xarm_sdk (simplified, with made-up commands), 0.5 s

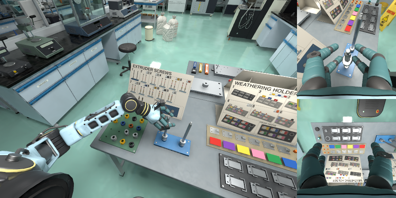R 359 -426 433, 0 0 -100, 0 100 0, 112, tips 19 -66 131, 19 66 131, -19 66 131, -19 -66 131. L 471 38 194, 25 -75 -60, -95 -32 0, 36, tips 19 26 131, 19 -26 131, -19 -18 132, -19 22 133. Base. Head 19 46. Camera 129 26 686, 66 22 -72, 32 -95 0
right.set_servo_cartesian([359.1, -426.2, 432.5, 179.9, -0.1, -179.9])
right.set_gripper_position(850)
right.move_thumb(18.6, -65.9, 131.2)
right.move_index(18.6, 65.7, 131.2)
right.move_middle(-18.6, 65.7, 131.2)
right.move_ring(-18.6, -65.7, 131.2)
left.set_servo_cartesian([470.7, 38.2, 193.8, 179.8, -52.8, -71.2])
left.set_gripper_position(277)
left.move_thumb(18.6, 26.3, 130.7)
left.move_index(18.6, -26.3, 131.0)
left.move_middle(-18.6, -17.9, 132.3)
left.move_ring(-18.6, 22.4, 133.4)
base.move(0.0, 0.0, 0.0)
head.move(18.8, 45.9)

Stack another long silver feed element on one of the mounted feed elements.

right.set_servo_cartesian([359.3, -426.9, 432.1, 179.9, -0.1, -180.0])
left.set_servo_cartesian([470.9, 39.3, 107.7, 180.4, -56.1, -71.1])
left.set_gripper_position(279)
left.move_thumb(18.6, 26.4, 130.8)
left.move_index(18.6, -26.6, 131.1)
left.move_middle(-18.6, -6.2, 128.5)
left.move_ring(-18.6, 11.2, 130.6)
base.move(0.0, -0.1, 0.0)
